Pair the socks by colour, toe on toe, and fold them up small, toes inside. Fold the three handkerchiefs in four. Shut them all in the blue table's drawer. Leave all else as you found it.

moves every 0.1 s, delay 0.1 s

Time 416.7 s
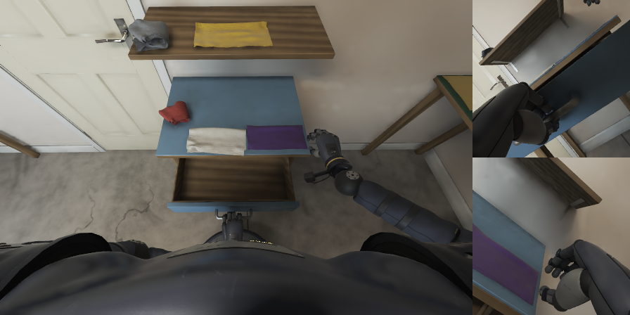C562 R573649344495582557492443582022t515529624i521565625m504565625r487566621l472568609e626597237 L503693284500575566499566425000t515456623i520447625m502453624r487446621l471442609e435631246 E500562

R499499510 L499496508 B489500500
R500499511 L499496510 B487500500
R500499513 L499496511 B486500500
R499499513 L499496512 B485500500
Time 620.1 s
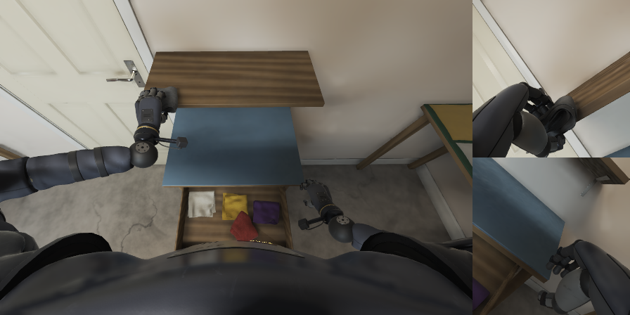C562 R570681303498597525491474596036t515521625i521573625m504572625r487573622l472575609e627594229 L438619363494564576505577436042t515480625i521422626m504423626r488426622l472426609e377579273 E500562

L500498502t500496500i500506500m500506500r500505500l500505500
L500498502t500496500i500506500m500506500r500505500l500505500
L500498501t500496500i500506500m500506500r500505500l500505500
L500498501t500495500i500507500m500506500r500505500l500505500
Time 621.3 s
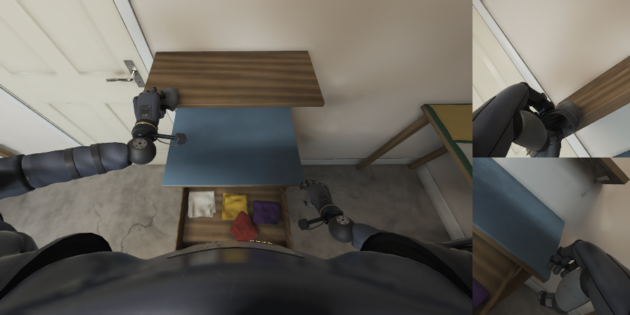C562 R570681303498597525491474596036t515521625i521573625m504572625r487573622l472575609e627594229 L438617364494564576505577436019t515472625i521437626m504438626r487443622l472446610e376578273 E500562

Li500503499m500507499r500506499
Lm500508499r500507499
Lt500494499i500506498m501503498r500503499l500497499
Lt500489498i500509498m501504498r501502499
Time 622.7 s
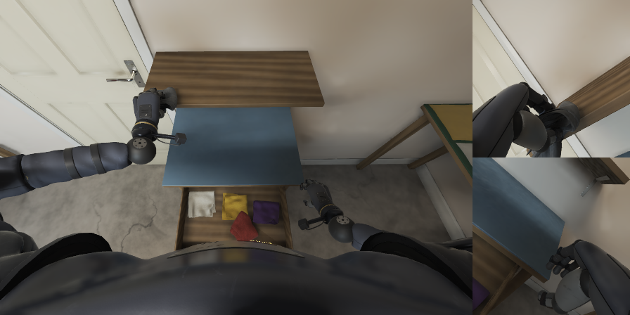C562 R570681303498597525491474596036t515521625i521573625m504572625r487573622l472575609e627594229 L438616364494564577505577436015t516470625i521440627m504441627r487446623l473448609e376578273 E500562

L500490498t501484496i500511497m500507497
L500487498t501481495i499512496m500507497
L501487497t499496500i500505499m500503499r501503499l500501500
L501486498t500491498i499507498m500504498
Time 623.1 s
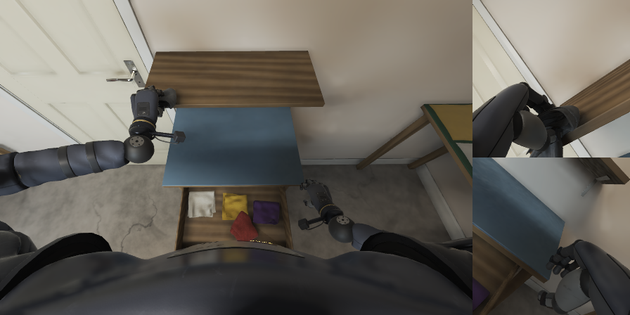C562 R570681303498597525491475596036t515521625i521573625m504572625r487573622l472575609e627594229 L438612363494565576505576436013t516470625i521441627m504442626r487447622l473448609e375575273 E500562

L501486498t500494499i500505499m501503499
L500487498t500486497i499508497m501505498r500502499
L500490498t499494499i500505499m500505499r500504499l500503500
L500495499m500507499
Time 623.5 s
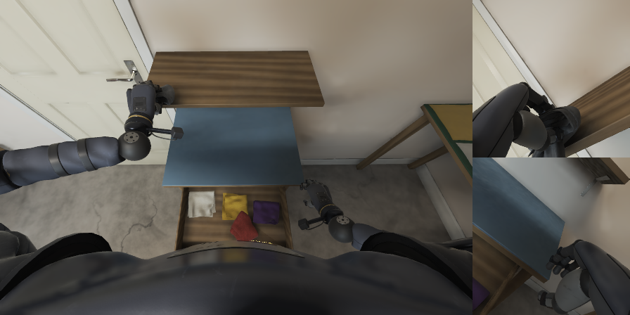C562 R570681303498597525491474596036t515521625i521573625m504572625r487573622l472575609e627594229 L439606362494565576505576436014t516471626i521442627m504443626r487449622l473449609e374573272 E500562

Lm500507499l500502500
Lm500508498
Lt500490498i500506498m500504498r500502500
Lt500484496i499509497m501505497
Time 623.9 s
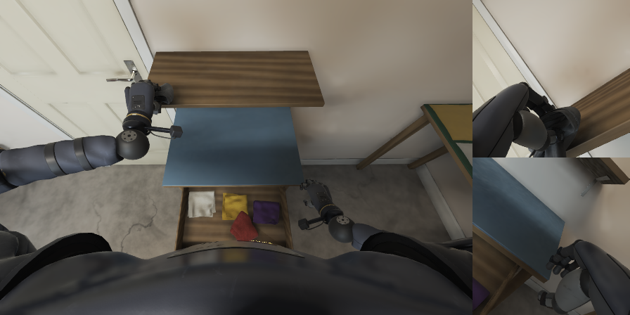C562 R570681303498597525491474596036t515521625i521573625m504572625r487573622l472575609e627594229 L439606362494565576505576436014t515473626i521442627m503446627r487452622l473451609e374573272 E500562

Lt501479494i499511496m501506496
Lt501476493i499512496m501507496
hold
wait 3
L501497493500501500500
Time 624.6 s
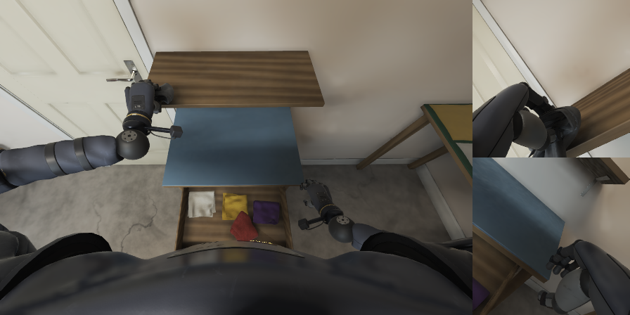C562 R570681303498597525491474596036t515521625i521573625m504572625r487573622l472575609e627594229 L439606362494565576505576436011t516471625i521443627m504445627r487451622l473451609e374573272 E500562

L502495485
L502495482499501500500
L502495482499502500500
L502495482
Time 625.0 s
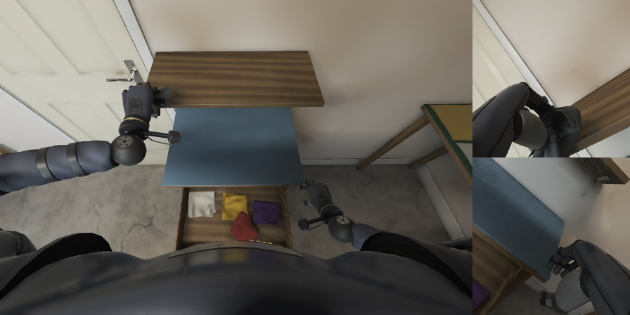C562 R570681303498597525491474596036t515521625i521573625m504572625r487573622l472575609e627594229 L440604355496565576504576435011t516471625i521443627m504445627r487451622l473451609e372571268 E500562

L502496482499502500500
L504504482499503500500
L504512482499503500500e497498494
L505515482498504500500
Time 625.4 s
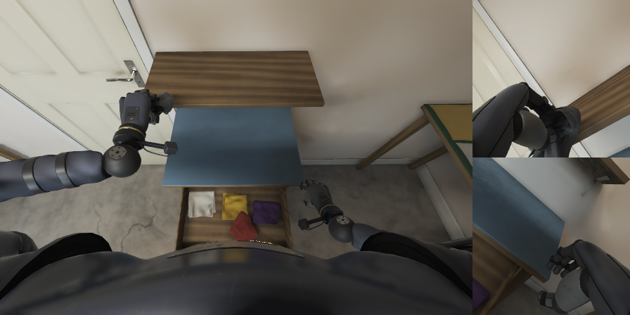C562 R570681303498597525491474596036t515521625i521573625m504572625r487573622l472575609e627594229 L441605347498566575501575434011t516471625i521443627m504445627r487451622l473451609e370570265 E500562

L505514482498504500500
L505516481498504500500
L504516481498504500500
L504515482498504500500
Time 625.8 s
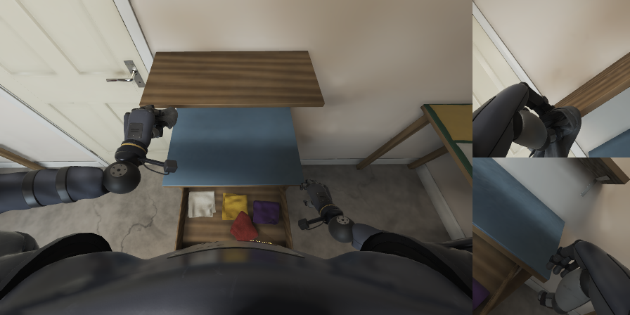C562 R570681303498597525491475596036t515521625i521573625m504572625r487573622l472575609e627594229 L444612339503569573497573431011t516471625i521443627m504445627r487451622l473451609e369571261 E500562

L505516482499504500500
L506520482499506500500
L507524482498508500500
L507526483498509500500
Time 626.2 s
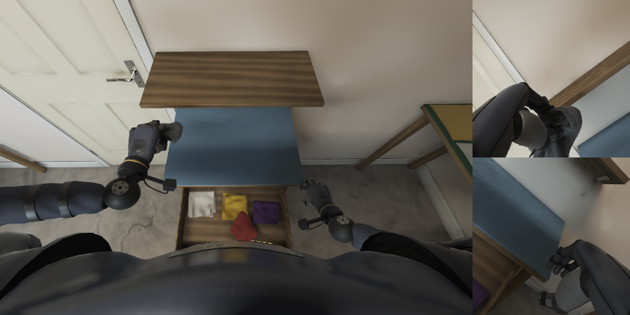C562 R570681303498597525491474596036t515521625i521573625m504572625r487573622l472575609e627594229 L447622330510571570490571430011t516470625i521443627m504445627r487451622l473451609e369572258 E500562

L507526483498509501500
L507526482498509501500
L508526482499509500500
L508526483499509500500e502505502
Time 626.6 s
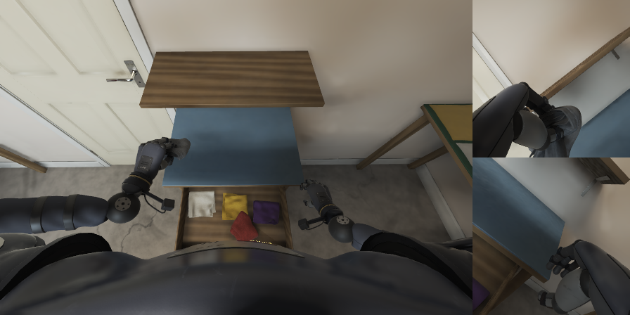C562 R570681303498597525491474596036t515521625i521573625m504572625r487573622l472575609e627594229 L450632323518572567481570431011t517470625i521443627m504446627r487451622l473451609e369575256 E500562

L507526483498509500500
L507525483498509501500
L508526482498509501500
L507525483498509500500
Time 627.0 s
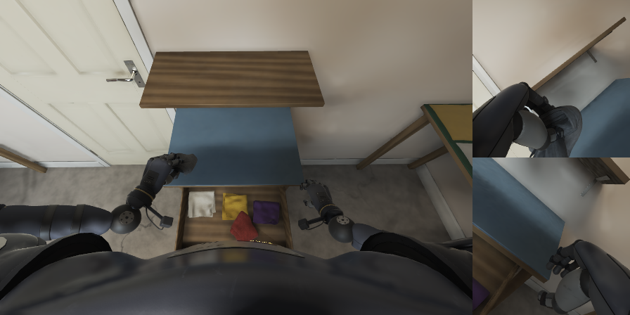C562 R570681303498597525491475596036t515521625i521573625m504572625r487573622l472575609e627594229 L454644315526574562471568432010t517470625i521443627m504446627r487451622l473451609e370578257 E500562

L507526482498509500500
L508526483498509501500
L508525483498509501500
L508524485499509501500
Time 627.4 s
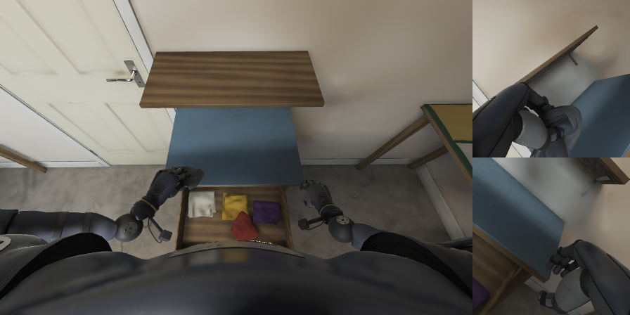C562 R570681303498597525491475596036t515521625i521573625m504572625r487573622l472575609e627594229 L458656307534576555460565436010t517470625i521443627m504446626r487452622l473451609e372582257 E500562

L509523487499510501500
L510522489499511501500e507509510
L510522489499511501500
L510522489499510501500
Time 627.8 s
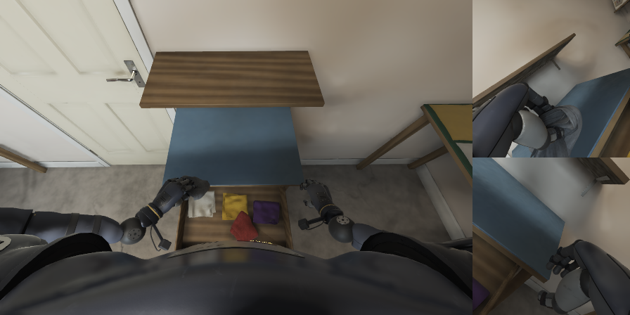C562 R570681303498597525491474596036t515521625i521573625m504572625r487573622l472575609e627594229 L462666301542577549449564442010t518470625i521443627m504446626r487452622l473451609e375586260 E500562

L510523489499510501500
L510523489499510501500
L510522489499510501500
L510522489499511501500
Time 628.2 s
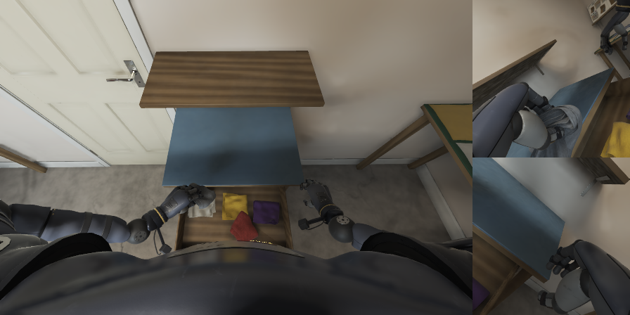C562 R570681303498597525491474596036t515521625i521573625m504572625r487573622l472575609e627594229 L467675297547578542442563449010t518470625i521443627m504446626r487452622l473451609e379592264 E500562

L510522489499511502500
L510522489499510502500
L511522488499510501500
L511522489499511501500
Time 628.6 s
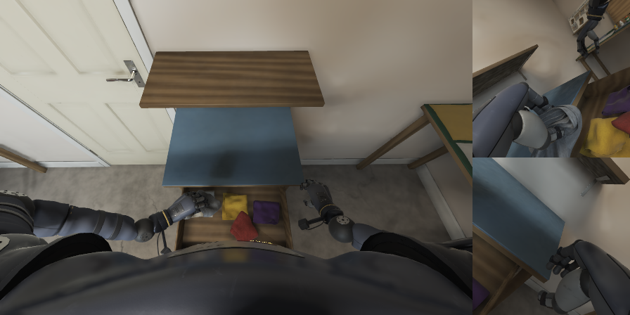C562 R570681303498597525491474596036t515521625i521573625m504572625r487573622l472575609e627594229 L472686291552579532432561459010t518470625i521443627m504446626r487452622l473451609e385597268 E500562

L510522489499511501500
L510522489499510501500
L510521490499509502500
L506513494499506501500
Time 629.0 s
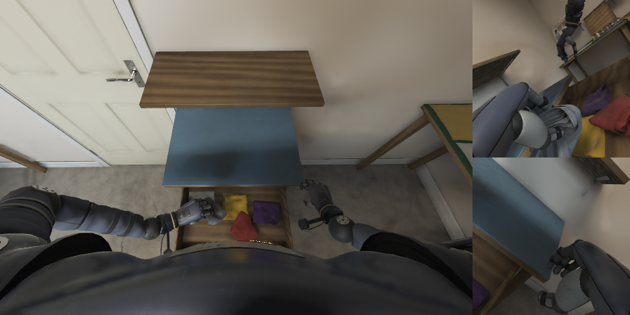C562 R570681303498597525491475596036t515521625i521573625m504572625r487573622l472575609e627594229 L476695286554581524426559468010t519469625i521443627m504446626r487452622l473451609e392603272 E500562

hold
hold
hold
hold
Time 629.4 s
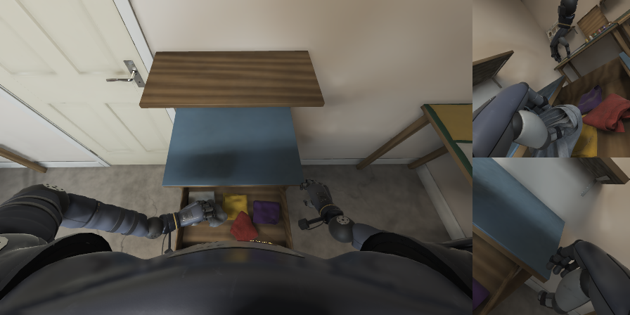C562 R570681303498597525491474596036t515521625i521573625m504572625r487573622l472575609e627594229 L476696286555581522426559469010t519469625i521443627m504446626r487452622l473451609e393603273 E500562

hold
hold
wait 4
L502505498
L504509496500501501500
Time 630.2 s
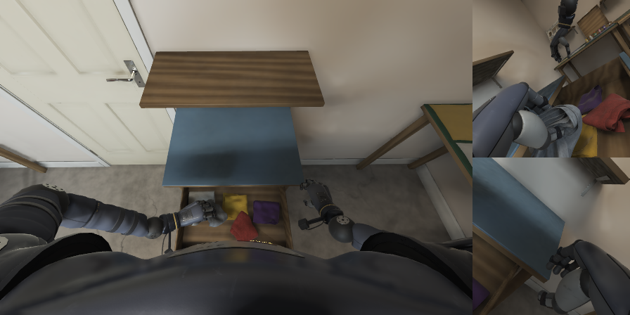C562 R570681303498597525491474596036t515521625i521573625m504572625r487573622l472575609e627594229 L476696286555581522426559469010t519469625i521443627m504446626r487452622l473451609e394604273 E500562

L505510495
L503510496
L503511496
L504511495500501501500
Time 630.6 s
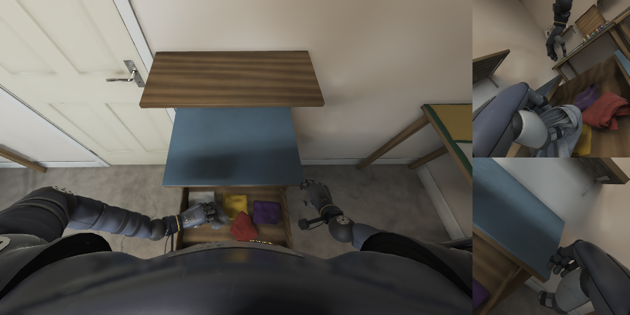C562 R570681303498597525491474596036t515521625i521573625m504572625r487573622l472575609e627594229 L478701284554581522425558469010t519469625i521443627m504446626r487452622l473451609e397607272 E500562

L504510495
L504510495
L501510496499500501500
L499510497499501502500
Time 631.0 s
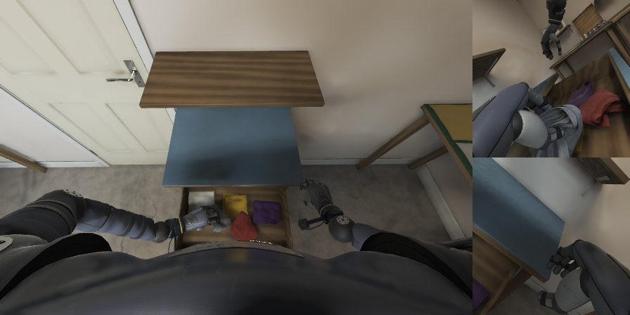C562 R570681303498597525491474596036t515521625i521573625m504572625r487573622l472575609e627594229 L480705282554582521424558470010t519469625i521443627m504446626r487452622l473451609e401610272 E500562

L498510496
L498510496500501502500
L499509496
L499509497499501501500
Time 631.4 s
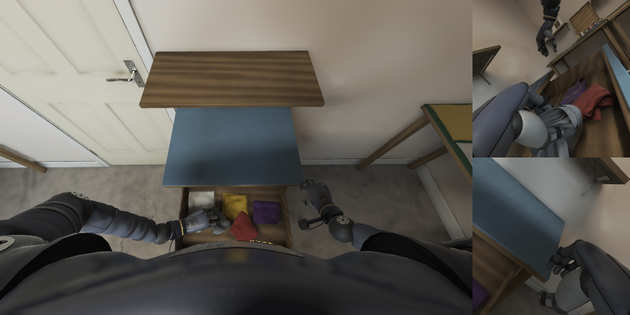C562 R570681303498597525491474596036t515521625i521573625m504572625r487573622l472575609e627594229 L479710280552583520422555470010t519469625i521443627m504446626r487452622l473451609e403612271 E500562

L499508496499501502500
L498507495
L497507494500500502500
L497508493500501502500
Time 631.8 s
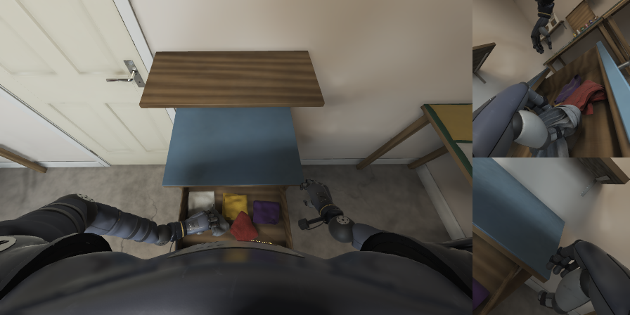C562 R570681303498597525491475596036t515521625i521573625m504572625r487573622l472575609e627594229 L478713278550585519421553471010t519469625i521443627m504446626r487452622l473451609e404614270 E500562

L498507494499501502500
L498507494
L497507494499500502500
L498507494
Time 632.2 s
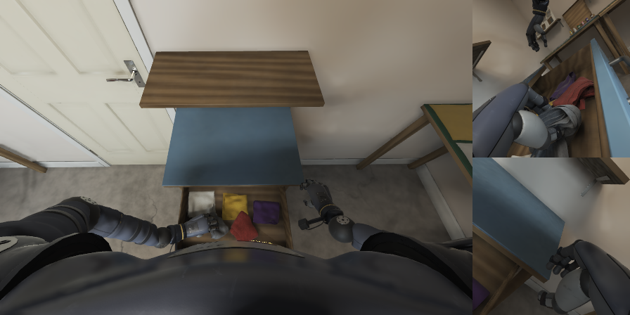C562 R570681303498597525491474596036t515521625i521573625m504572625r487573622l472575609e627594229 L477717276548586517419551471010t519470625i521443627m504446626r487452622l473451609e406615269 E500562

L497507494500501502500
L497507493500502502500
L497507493499501502500
L497507493499501502500
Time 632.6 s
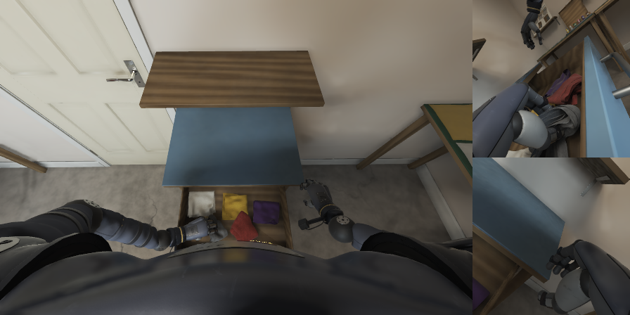C562 R570681303498597525491474596036t515521625i521573625m504572625r487573622l472575609e627594229 L476720273546587516417549472010t519470625i521443627m504446626r487452622l473451609e407616268 E500562

L497507493499501503500
L497506493
L498504496
hold
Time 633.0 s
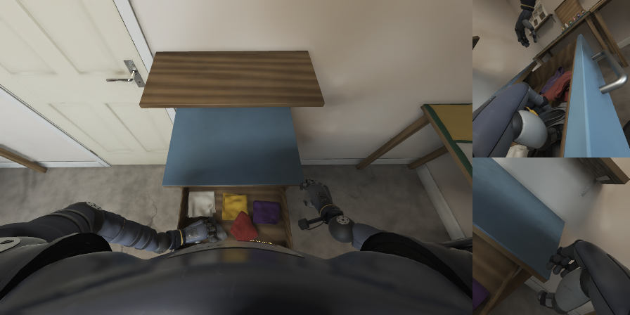C562 R570681303498597525491474596036t515521625i521573625m504572625r487573622l472575609e627594229 L474722270544589515416546472010t519470626i521443627m504446626r487452622l473451609e408617266 E500562

hold
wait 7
L499500500t498481494i499511496m500506498r500500499l499499501
L498500500t497491497i500501499m500496500r499491501l498491502
L498500500t497507499i500485500m500487500r499478501l497478502
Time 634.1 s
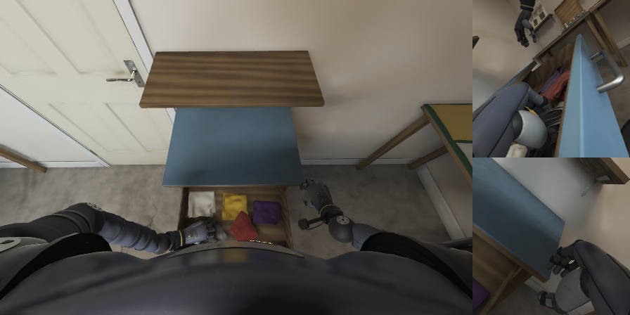C562 R570681303498597525491474596036t515521625i521573625m504572625r487573622l472575609e627594229 L474722270544589515416546472011t518470625i521443627m504445626r487450622l472449610e407617266 E500562

L498499500t497515499i500481499m500476499r498470501l499473500
L498498500t497517499i500480498m501479498r500479499l502479499
Li500487498m501485498r502488498l502488498
L499498500t499504500i500495500m500495500l502494499
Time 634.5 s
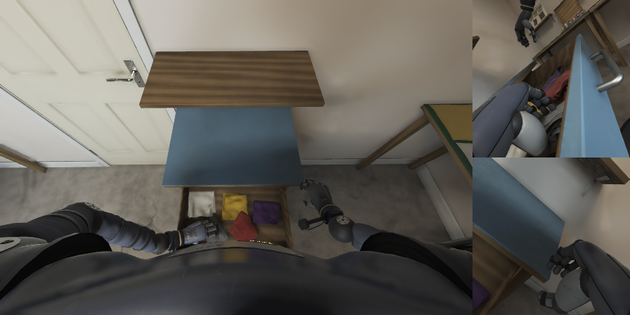C562 R570681303498597525491474596036t515521625i521573625m504572625r487573622l472575609e627594229 L473722270543589515416546472052t515486624i521420625m504420624r487421622l472420610e407617266 E500562

L499498500m500500501
L498498500
Li500501500m500501500
L498499500
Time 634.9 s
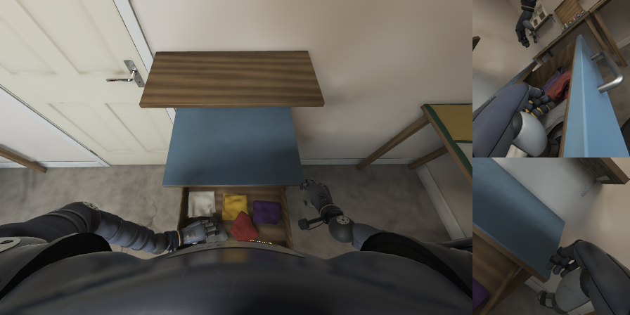C562 R570681303498597525491474596036t515521625i521573625m504572625r487573622l472575609e627594229 L473721270543589515416546472051t515486625i521420626m504421625r488420621l473418610e406616267 E500562

L498498500
L498498500
L498499500
L496498500
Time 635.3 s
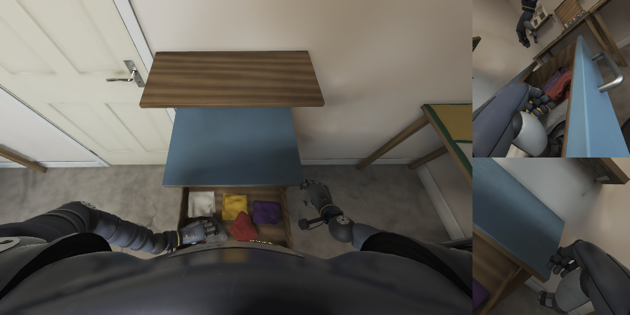C562 R570681303498597525491474596036t515521625i521573625m504572625r487573622l472575609e627594229 L472721270543589515416546472051t515486625i521420626m504421625r488420621l473418610e405616267 E500562

L494498500
L493498501
L493498501
L492497500
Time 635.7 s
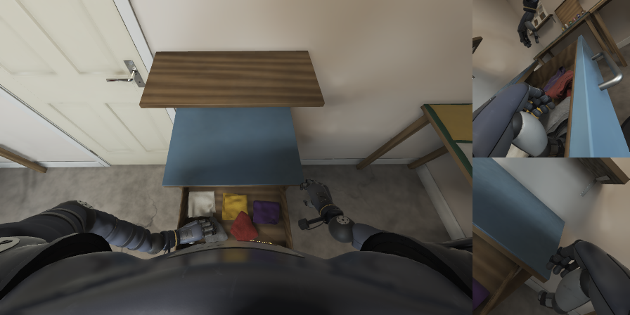C562 R570681303498597525491474596036t515521625i521573625m504572625r487573622l472575609e627594229 L469720270543589514416546472051t515486625i521420626m504421625r488420621l473418610e403614267 E500562

L492497500
L493498500
L493498500
L493498500
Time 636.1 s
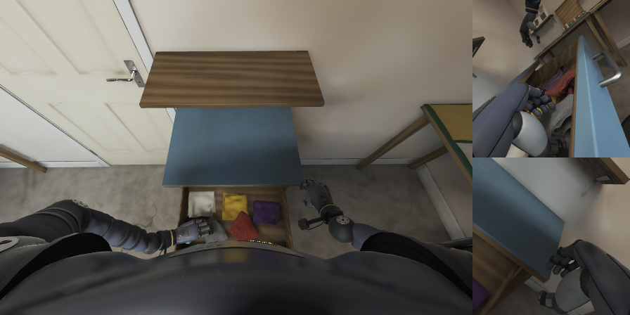C562 R570681303498597525491474596036t515521625i521573625m504572625r487573622l472575609e627594229 L466719270543589515416546472051t515486625i521420626m504421625r488420621l473418610e401613267 E500562

L493497500
L492495500
L492494501500499500500
L492493502
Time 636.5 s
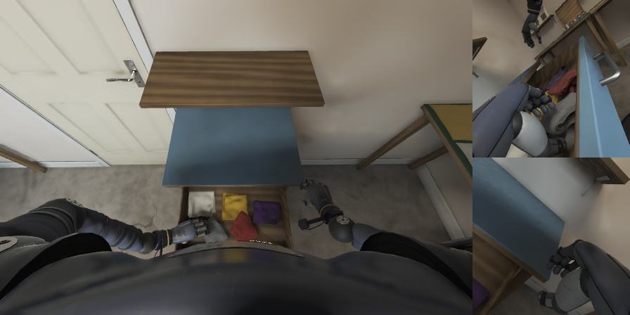C562 R570681303498597525491474596036t515521625i521573625m504572625r487573622l472575609e627594229 L462716270543589515416546471051t515486625i521420626m504421625r488420621l473418610e398611267 E500562

L492492502500499499500
L492492501500499499500
L493492501
L493493501500499500500
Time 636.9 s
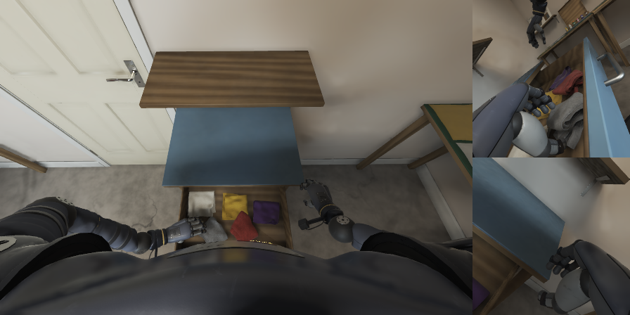C562 R570681303498597525491474596036t515521625i521573625m504572625r487573622l472575609e627594229 L459713271544589515417546470051t515486625i521420626m504421625r488420621l473418610e395608268 E500562

L492492502501498499500
L492488503501496499500
L493484503500495500500
L492483503500495500500
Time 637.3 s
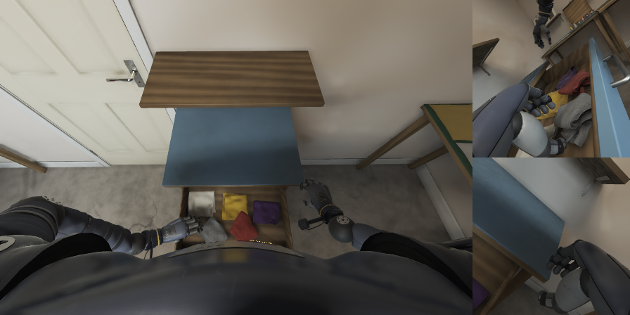C562 R570681303498597525491474596036t515521625i521573625m504572625r487573622l472575609e627594229 L456708272543588518419547466051t515486625i521420626m504421625r488420621l473418610e390604266 E500562

L492482503500494500500
L492482503500494500500
L493483503500494500500
L493483504500494500500
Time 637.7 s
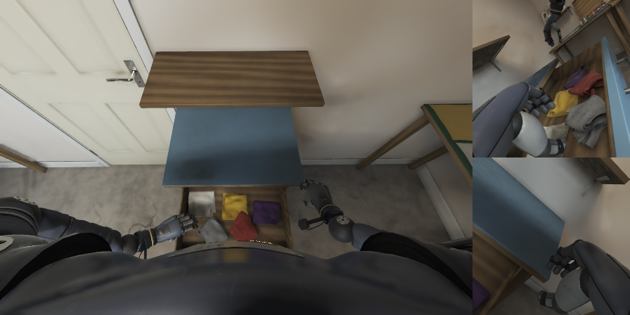C562 R570681303498597525491474596036t515521625i521573625m504572625r487573622l472575609e627594229 L452700273541588522422547459051t515486625i521420626m504421625r488420621l473418610e383597264 E500562

L493483503500495500500
L495490502
L499497501500499499500
L500500500
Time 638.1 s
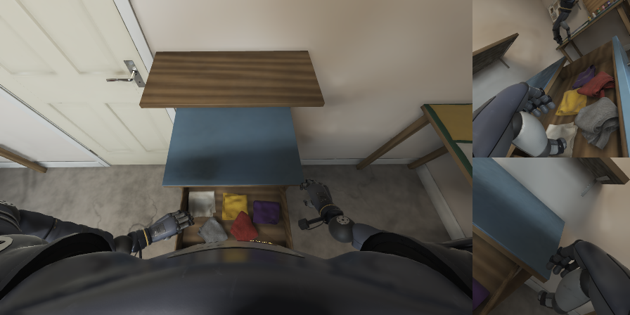C562 R570681303498597525491474596036t515521625i521573625m504572625r487573622l472575609e627594229 L450696275540588524424547455051t515486625i521420626m504421625r488420621l473418610e380594262 E500562

hold
L500500498500499500500t500496500i500504500m500504500r500504500l500503500
L500498488500494501500t500495500i500505500m500505500r500505500
L498495478499489501500t500495500i500505500m500505500r500505500l500503500
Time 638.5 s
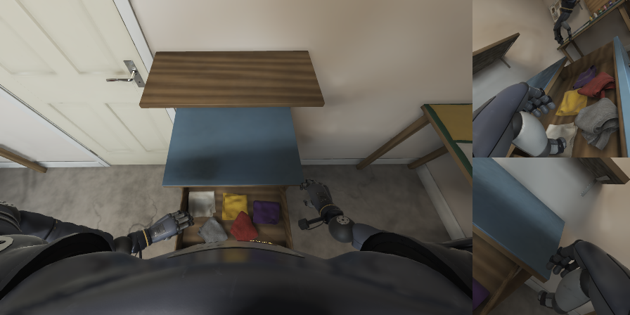C562 R570681303498597525491475596036t515521625i521573625m504572625r487573622l472575609e627594228 L450695271538589526427546450043t515483625i521424626m504425625r488424621l473421610e379594260 E500562

L498494473499486501500t500495500i500506500m500505500r500505500l500503500
L498495473500485501500t500495500i500506500m500505500r500505500l500503500
L498495473499486501500t500496500i500506500m500505500r500505500l500503500
L498495474499486500500t500495500i500506500m500505500r500505500l500504500
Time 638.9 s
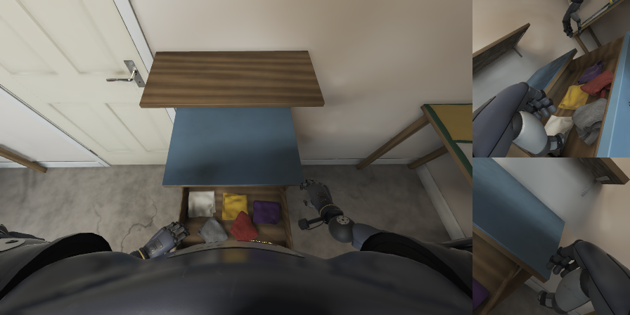C562 R570681303498597525491474596036t515521625i521573625m504572625r487573622l472575609e627594229 L449693261532589531437545437033t515478625i521431626m504430625r488429621l473424610e378595251 E500562

L499495475500485500500t500495500i500506500m500505500r500505500
L500496474500485501500t500495500i500506500m500505500r500505500l500504500
L502503473500486501500t500495500i500506500m500505500r500505500l500504500e512517483
L505511474500485500500t500495500i500506500m500505500r500505500l500504500
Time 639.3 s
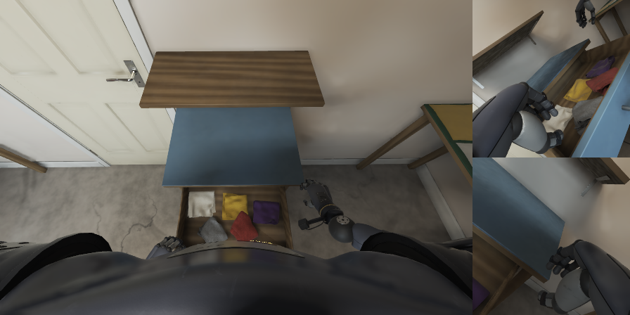C562 R570681303498597525491474596036t515521625i521573625m504572625r487573622l472575609e627594229 L449692250524590537452544424020t515472625i521438626m504436625r488435621l473429610e381601242 E500562

L507514475500485500500t500495500i500506500m500505500r500505500l500505500
L507515475500485500500t500494500i500506500m500505500r500505500l500505500
L507515475501485500500t500494500i500506500m500505500r500505500l500505500
L507515476501485500500t500494500i500506500m500505500r500505500l500506500
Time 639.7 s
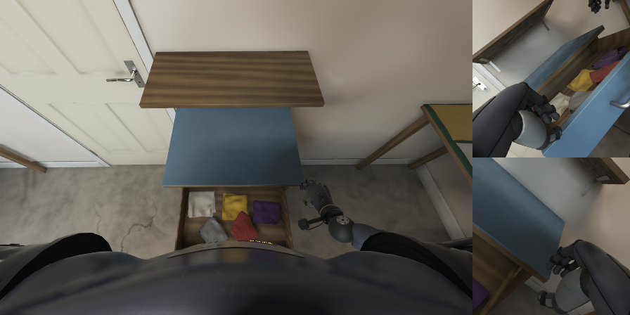C562 R570681303498597525491475596036t515521625i521573625m504572625r487573622l472575609e627594229 L451699239515589542471545416007t515466625i521445626m504442625r488441622l473435610e391611232 E500562

L507520484502488500500t500494499m500505500r500505500l500506500
L507526494504491500500t500494500i500503499m500505500r500505500l500506500
L507528498504493499500t500496500m500502500r500505500l500507500
L506528498504493499500t501490496i499506497m500502498r500503500l500507500
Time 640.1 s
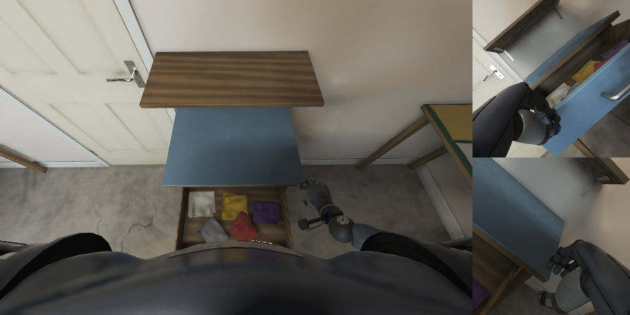C562 R570681303498597525491474596036t515521625i521573625m504572625r487573622l472575609e627594229 L454709235509587549484550415000t515460625i521449626m504448625r488448622l473442610e405620223 E500562

L506528498504493500500t503476489i498514494m500506497
L506526498504494500500t504473486i498516493m500507497
L504516499502496500500t503483492i500512495m500504498
Lt502493497i500507497m500501499
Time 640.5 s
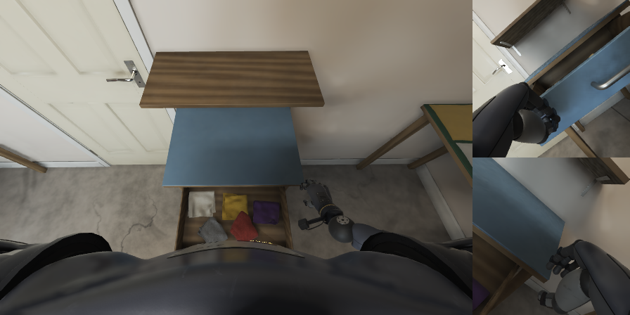C562 R570681304498597525491474596036t515521625i521573625m504572625r487573622l472575609e627594229 L456719235506584554492555417000t514453622i524451625m504450624r488449622l473447610e422626217 E500562

Lt501503501i497500500m500499501
Lt501503501i499501500
L499500500t501502500
hold
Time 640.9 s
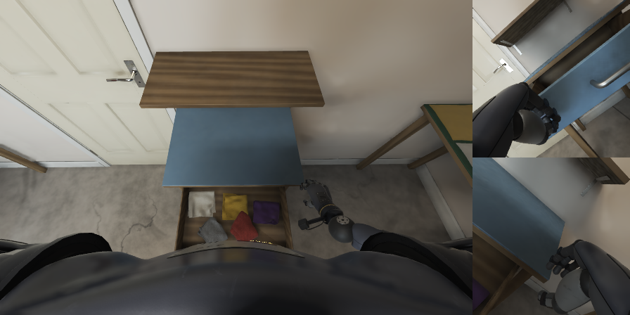C562 R570681303498597525491475596036t515521625i521573625m504572625r487573622l472575609e627594229 L456719235505584554492554416000t514457623i522449626m504449625r488449622l473447610e422626217 E500562

L500500502501500500500
L500500506
L500500509502500500500t501499500
L500500509502500500500
